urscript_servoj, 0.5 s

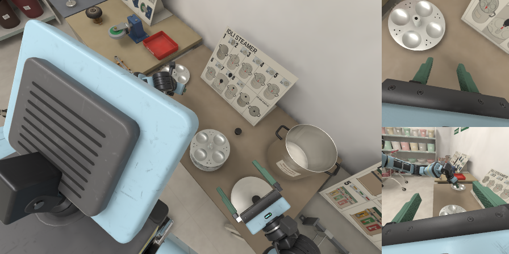R joints 23 44 37 135 -58 70 -46, 353 -273 352, 39 92 -7, 89 -36 28, 110. L joints 83 23 -57 88 -150 86 56, 657 149 103, 57 6 -82, 11 -99 1, 52. Torso joints 424. Base. Camera 207 -203 852, 36 22 -91, 55 -83 2
servoj([0.4079, 0.7628, 0.6523, 2.3603, -1.0152, 1.2242, -0.7962]) # right
rq_move(0) # right
servoj([1.4453, 0.3994, -0.9929, 1.5419, -2.6177, 1.5094, 0.9720]) # left
rq_move(135) # left
set_torso([0.424])
set_base([0.000, 0.000, 0.0000])

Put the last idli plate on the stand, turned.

servoj([1.5456, 0.3645, -1.0286, 1.0904, -2.5970, 1.2959, 0.9435]) # left
set_base([0.000, 0.000, -0.0001])
